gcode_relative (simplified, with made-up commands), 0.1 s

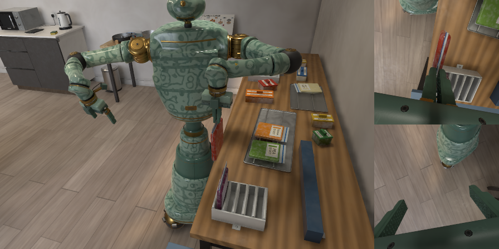R 295 -398 1094, -31 15 -94, 42 91 0, 110. L 404 120 1145, 0 -1 -100, 29 96 0, 4. Base. Camera 1271 79 1702, -83 -8 -55, -6 100 -6

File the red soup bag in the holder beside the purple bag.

T2 G91 G1 X3.2 Y7.7 Z0.2 A0.0 B0.0 C0.3 S0.2
M100 (base) -0.3 0.3 0.0
